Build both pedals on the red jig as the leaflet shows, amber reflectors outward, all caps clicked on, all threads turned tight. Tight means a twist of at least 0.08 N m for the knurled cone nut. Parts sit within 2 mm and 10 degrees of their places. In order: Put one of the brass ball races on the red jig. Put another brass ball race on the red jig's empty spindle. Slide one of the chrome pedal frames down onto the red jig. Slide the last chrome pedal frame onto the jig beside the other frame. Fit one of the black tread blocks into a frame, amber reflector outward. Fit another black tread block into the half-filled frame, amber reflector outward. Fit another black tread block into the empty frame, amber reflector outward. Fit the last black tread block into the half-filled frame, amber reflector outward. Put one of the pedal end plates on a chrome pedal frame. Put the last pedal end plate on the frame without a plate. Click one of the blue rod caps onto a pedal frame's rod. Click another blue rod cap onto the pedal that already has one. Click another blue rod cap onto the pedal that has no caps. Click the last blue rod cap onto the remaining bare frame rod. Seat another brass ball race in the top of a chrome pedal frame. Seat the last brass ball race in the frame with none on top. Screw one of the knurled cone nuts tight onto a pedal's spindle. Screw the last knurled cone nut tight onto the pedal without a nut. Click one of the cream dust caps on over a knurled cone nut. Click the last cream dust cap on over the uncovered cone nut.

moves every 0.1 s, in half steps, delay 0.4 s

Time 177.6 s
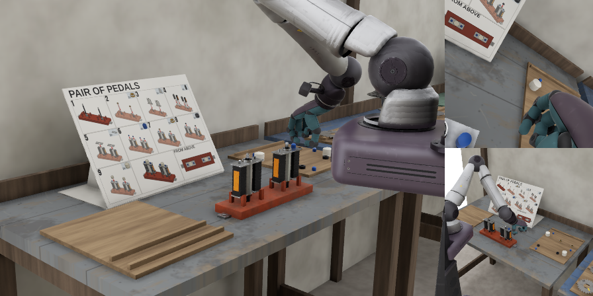C514 R553592620499600502445498583011t518528606i518565607m507544574r490541566l479539559e516487557

R533546570500538500500
R531542564500530500500
R524534551500520500500
R518524537501512498500
R512514522
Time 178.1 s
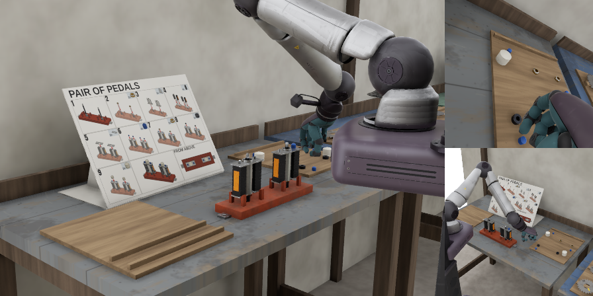C514 R561603636500600500474500597011t518528606i517566607m507544574r490541566l479539559e517496567

R509508513
R507504506
R503502503
hold
hold
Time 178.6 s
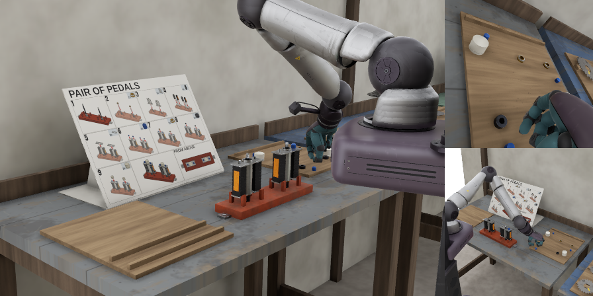C514 R565609646500600500486500599011t518528606i517566607m507544574r490541566l479539559e520502574

hold
hold
hold
R501498496
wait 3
R500512500
R502526501
R502534501499502502500
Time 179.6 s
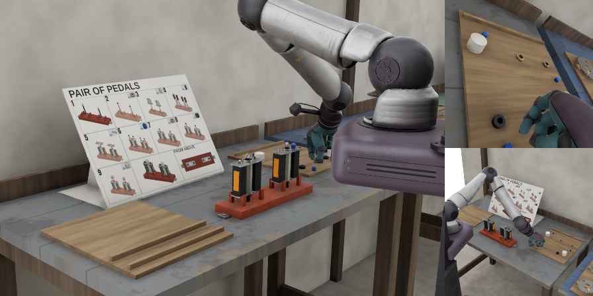C514 R565609646500600500486500599011t518528606i517566607m507544574r490541566l479539559e520503575

R502534499
R501526498
R501518498
R501508498
R502504499
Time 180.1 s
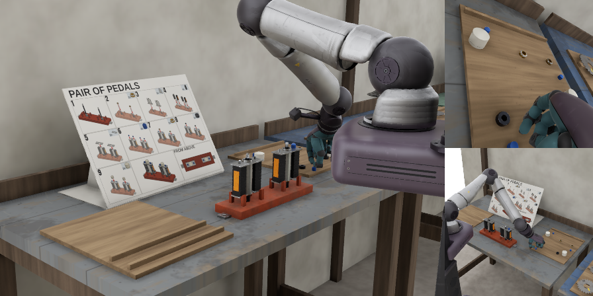C514 R565613646500600500486500599011t518528606i517566607m507544574r490541566l479539559e520506576

hold
Ri500500501
hold
hold
R501498498t500505500i500496501
R501496496
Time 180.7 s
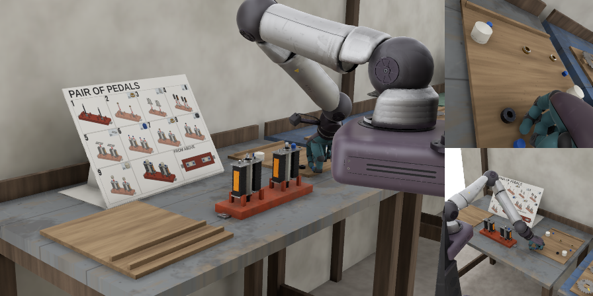C514 R565616646499600500487500599011t518528606i518565607m507544574r490541566l479539559e520509577

Ri500495500
Ri501495500
Rt500501500i501495500
R502498501t500498500i501495500
Ri500499500
Rt500502499i500499499r500500499
R501490498t500504498i500499498m500500497r500500497l500500497
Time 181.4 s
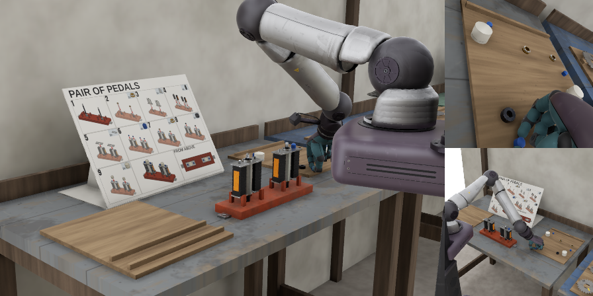C514 R565616646500600500487500599003t518533606i518559608m507544574r490541566l479539559e520509577

R501480498t500502499
R499462496502498501500t500502500i500497499m500500497r500500497
R495446488500496500500m500500497r500500497l500501498
R486424469500486500500m500500497l500501498
R474408448500478500500t501503499i501496499m500500497r500501498
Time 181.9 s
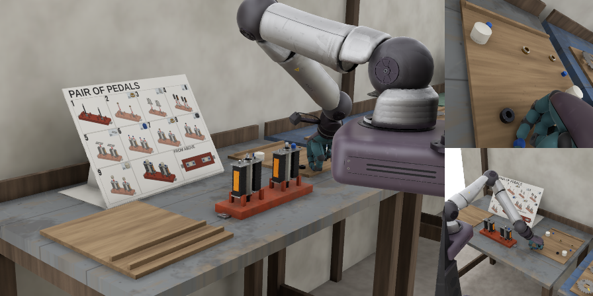C514 R565615646500600500487500599002t518534605i519557607m507544572r490541564l479539558e520509577

R460404425500466500500m500500497r500501498l500501498
R450412408500460500500t500504498i501496498e485420418
R441424395500454500500i501495497m500501498r499501498l500501498e484426412
R439432388500454500500t500505498m500501498r499501498
R436440385500452500500i501494497m500501498r500501498l500501498
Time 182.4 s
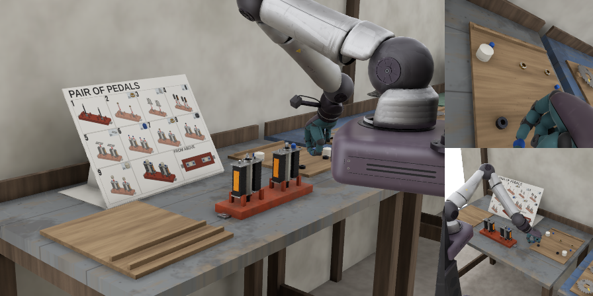C514 R562602641500600500478500598001t518534606i519557608m507544568r490541560l478540555e519498571

R435446383498454501500t501506497m500500498r500501498
R435456381498454501500
R435464381498454499500i501493496m500500499e510444395
R441482391500462500500
R449500406500472500500
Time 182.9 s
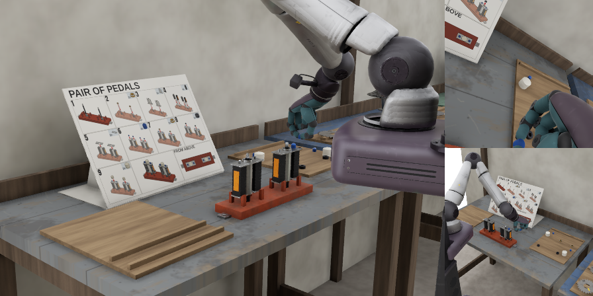C514 R551587622500600501451499587001t517534606i519556608m507545565r490542558l478542552e517482552

R465518435
R480528463498492501500t500504498i500495497
R494528484t500502499i500497498m500500501l501499500
R499522496m500500502r500499501l501499501
R502512499500500500500r500499502l501499502
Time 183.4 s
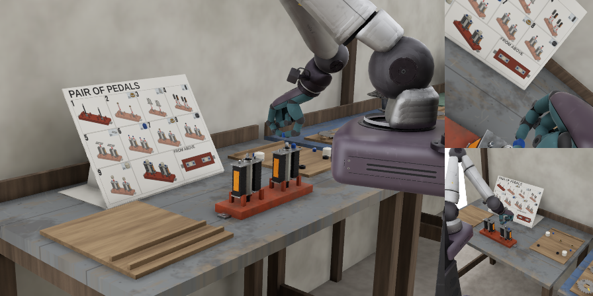C514 R537582596500600501427500568001t518534606i519556608m507545563r490543556l478542551e518471532

Rm500499502
hold
Ri501496498
hold
Rt500503499
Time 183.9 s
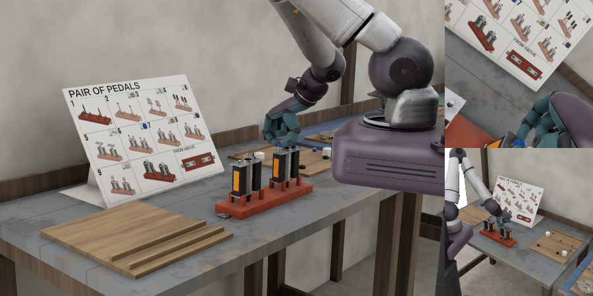C514 R535586593500600500425500567001t518534606i518557608m507545565r490542558l479541553e516474531

hold
hold
R501498502m500501499r500500499l500500499
Ri501495498
hold
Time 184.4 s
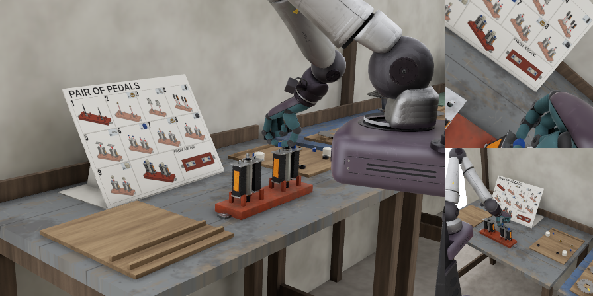C514 R535586593500600500425500567001t517534606i519557608m507544566r490542559l479541553e516474531

Rm500500499r500501499
Rt501504498
Ri500495497
Rm500500499l500501499
R502502501502500501500r500500499
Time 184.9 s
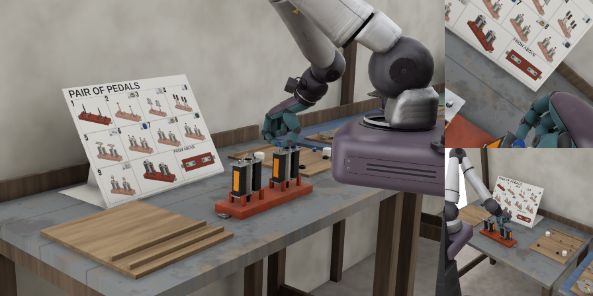C514 R535586593500600500425500567001t517534606i519556608m507545565r490542558l478541552e516474531

R500504500506500502500
R500506500508500502500
R500506500508500502500m500500499
R502506501
R502506501
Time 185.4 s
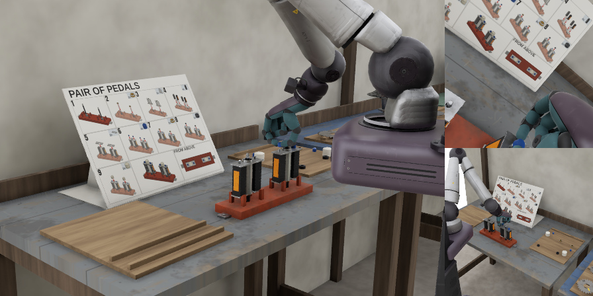C514 R535586593500600500425500567001t518534606i518556608m507545564r490543557l478542552e516474531

R502508501
R502508501
R502508499
R502506501
R502506499
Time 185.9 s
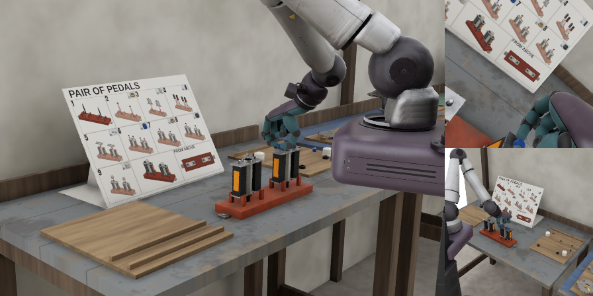C514 R535588594499600505426496567001t518534606i518556608m507545563r490542556l478542551e514476531

hold
R502504499
Rt500505498i501494497
Rt500506497i501493496
hold
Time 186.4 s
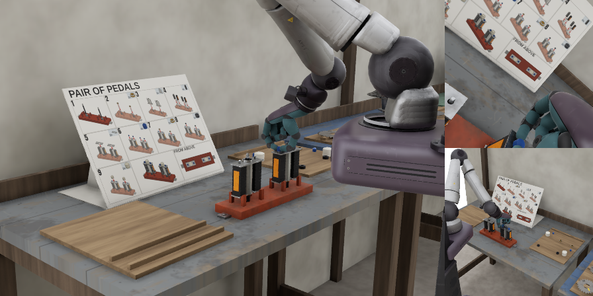C514 R535589594499600505426496567001t518534606i518556608m507545563r490542556l478542551e513478532

hold
R502500501t500503499i501497499
R502498501t501500500i500499500
R502494501t500498500i500502500
R502490501t500495501i499504500
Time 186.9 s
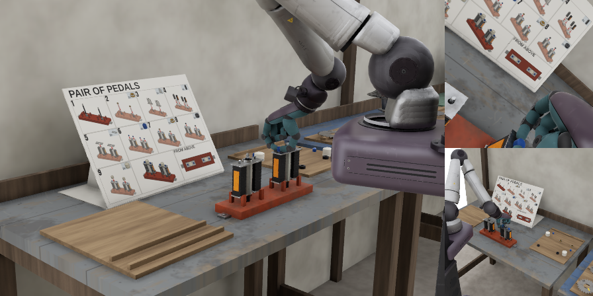C514 R535589594499600505426496567001t518534606i519556608m507545563r490542556l478542551e512478532

R504484501t500494501i500505499
R504482499t500496500
R502486499t500501499i500504500m500499505r500499502l501498502
Rm500498507r500498506l500499502
Rm500499509r500500505l500498505
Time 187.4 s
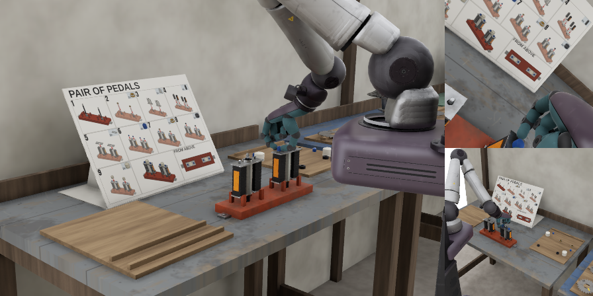C514 R534588594499600504425496567006t518531607i518559608m507545563r490542556l478542551e513478532

Rr500499503l500500504
Rm499501504r500500502l500499502
Rr500500502l500500502
R504498501t499505500i500495500m500500502r500499504l501499503
R504496501
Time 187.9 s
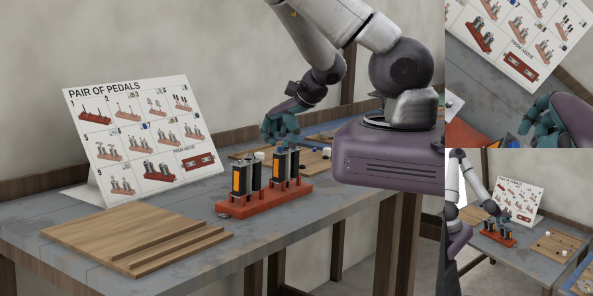C514 R535586594499600504426496567008t518530606i518564608m507543571r490541561l478540555e514475530

R504496501498500501500i500495500m500500501
R504500501497500503500i500496500
R504504501
R502508499t500497500i500499499
R502508499t501504497i501493496m500500499r500501499l500500499
R503510497t500503501i500499500m500501500r500501500l500500501
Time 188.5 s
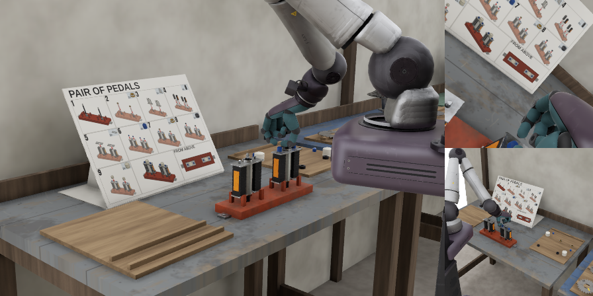C514 R535586594499600504426496567001t517535606i518559608m506543574r490540566l479539559e515475530

R504510499t501505498i501495498m500500499r500500499l500500499
R505514497t501503499m500500498r500500498l500501498
R504518499t501500500i501498500m500500497
R505522497i500498500
R505524497
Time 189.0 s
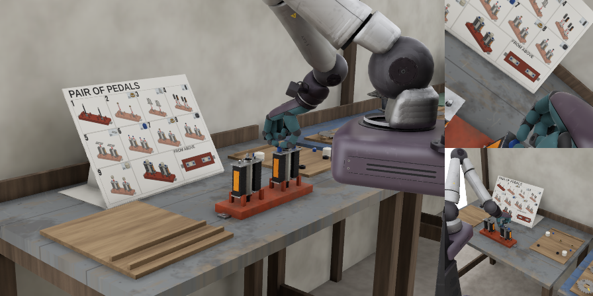C514 R535587594498600503426496567000t517536605i519555606m506543574r490540565l479539559e514476533

R506526495
R506528495
R506532495i500497502
R506534495
hold
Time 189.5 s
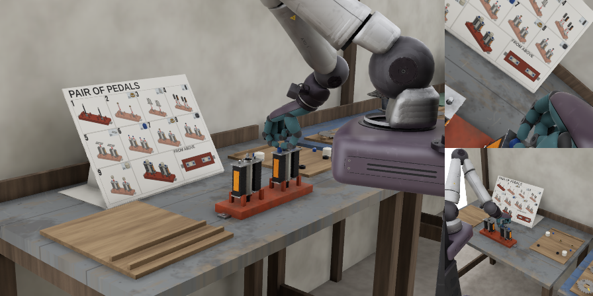C514 R535588594497600504426495567000t517537603i519556605m506544571r490540563l479540557e514477534

hold
hold
hold
R503522497t500500503i500497503
R503514497t500500501i500498501
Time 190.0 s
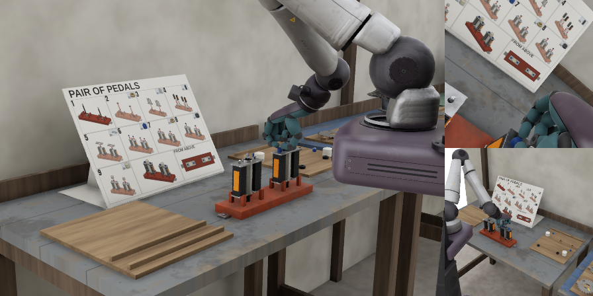C514 R535589593496600504426494567000t517537601i519558603m506544571r490540563l479540557e513478535

R503504497t500499500i500501500
R504494499t500496501i500503500
R507474506t500496503
R509456517500502500500t500497501
R519450547500506500500t500496502i499502503m500500502r500500501l500500501
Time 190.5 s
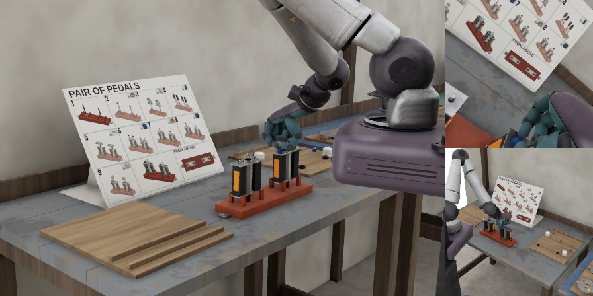C514 R535589593496600504426495567000t517537601i519558603m506544571r490540563l479540557e513478534

R531460578500510500500t500496502i498503504r500500502
R539480608498518499500t500496503i498504504m500500502l500500502
R545498624498524499500i499503502m500500502e499534587
R547514631498530499500
R549524631500534500500l500499501
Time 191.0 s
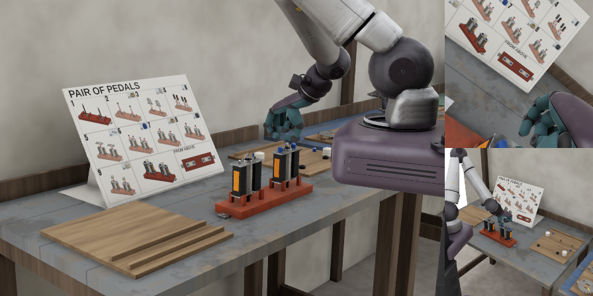C514 R537583597498600503427496568005t517532603i519561604m506543572r490540564l478540557e517473533

R549530629500536500500r500500501
R548534627500536500500
R546538626500536500500l501500500e508564584
R546540626500536500500t500499501i500501501
R546542626500536500500
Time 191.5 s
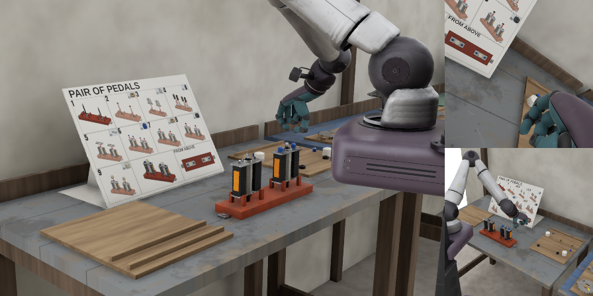C514 R546584623498600502441498581010t517529606i518565607m506543574r490540565l478539559e518479550

R546542626501536498500
R544542626501536498500
R544542626501538498500e531570570
R544542626502538501500e536574569
R544542626502536501500e542578569
